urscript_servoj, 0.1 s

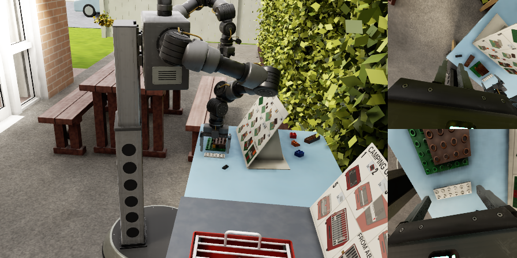R joints 73 3 -126 121 -66 -33 -48, 272 -95 34, -1 0 -100, 96 -28 0, 110. L joints 122 46 -119 135 -71 12 10, 396 300 319, 0 1 -100, 24 -97 -1, 25. Torso joints 788. Base. Camera -80 -1591 804, 15 90 -40, 99 -15 3
servoj([1.2704, 0.0536, -2.1954, 2.1046, -1.1518, -0.5705, -0.8300]) # right
rq_move(0) # right
servoj([2.1326, 0.7962, -2.0841, 2.3589, -1.2432, 0.2060, 0.1684]) # left
rq_move(198) # left
set_torso([0.788])
set_base([0.000, 0.000, 0.0000])

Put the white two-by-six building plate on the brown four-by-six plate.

servoj([1.2351, 0.0674, -2.2065, 2.0569, -1.1240, -0.5912, -0.8903]) # right
set_base([0.000, 0.000, 0.0005])
